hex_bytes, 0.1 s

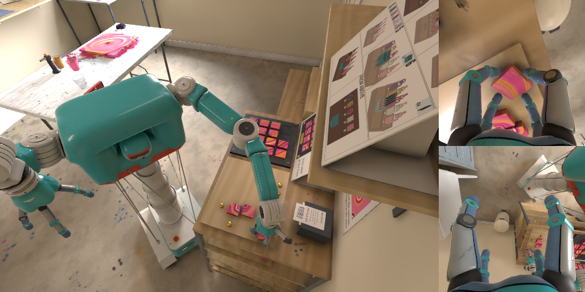R -421 513 237, 0 100 1, 83 -1 56, 126, tips 0 -73 123, 72 0 123, 0 72 123, -72 0 123. L 141 902 303, -1 100 1, -3 1 -100, 55, tips 0 35 123, 34 0 123, 0 -34 123, -34 0 123. Base. Camera 1781, -3 76 64, 100 4 0

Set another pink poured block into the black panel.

800800800800800800000800800800800800800800800800800800800800800800800800800A05800800800800800800800800800800800800800800800
